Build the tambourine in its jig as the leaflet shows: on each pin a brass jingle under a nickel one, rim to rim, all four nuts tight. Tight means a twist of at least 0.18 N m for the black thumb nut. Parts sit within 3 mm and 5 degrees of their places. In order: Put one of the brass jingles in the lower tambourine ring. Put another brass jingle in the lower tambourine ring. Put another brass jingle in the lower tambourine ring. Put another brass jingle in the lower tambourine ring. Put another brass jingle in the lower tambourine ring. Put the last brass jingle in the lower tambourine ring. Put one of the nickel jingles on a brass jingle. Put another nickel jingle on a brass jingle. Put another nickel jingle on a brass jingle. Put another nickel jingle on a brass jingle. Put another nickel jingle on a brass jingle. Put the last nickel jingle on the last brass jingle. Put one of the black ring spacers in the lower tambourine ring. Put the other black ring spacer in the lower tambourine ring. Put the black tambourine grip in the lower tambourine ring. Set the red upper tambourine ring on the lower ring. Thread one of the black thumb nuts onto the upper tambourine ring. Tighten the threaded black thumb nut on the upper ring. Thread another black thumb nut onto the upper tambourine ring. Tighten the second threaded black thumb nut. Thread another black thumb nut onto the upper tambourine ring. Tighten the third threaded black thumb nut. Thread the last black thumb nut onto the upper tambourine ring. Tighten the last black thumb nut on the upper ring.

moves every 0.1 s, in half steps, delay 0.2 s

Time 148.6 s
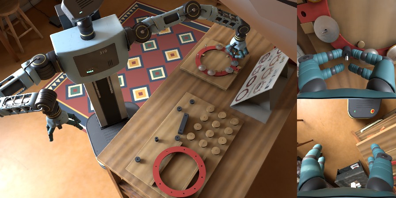C554 R389757401500600500592500538112t519434631i519566631m481566631r481434631e315722417 L606804539500600499433501574012t519514609i519486609m481488607r481512607e534720542

Lt500501500i500500501
Lt500502500i500498500m500498500r500502500
Lt500504499i500496499m500495500r500505500
Lt500507500i500493499m500492501r500508501
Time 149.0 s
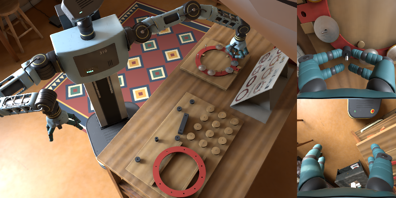C554 R389757401500600500592500538112t519434631i519566631m481566631r481434631e315722417 L606804539500600499433501574014t519515609i519485610m481488607r481512607e534720542

Lt500505500m500493501r500508501
Lm500495501r500506501
Lm500497501
L497484504m500498501r500502501
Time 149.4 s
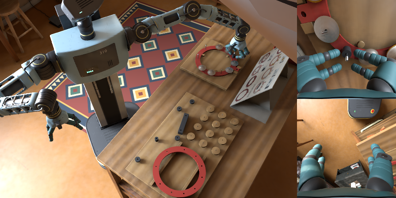C554 R389757401500600500592500538112t519434631i519566631m481566631r481434631e315722417 L606804539500600499433501574026t518522609i519479609m481481608r481519608e533720542

L496456501
L485430490
L462418465498498500500
L438428439498496500500
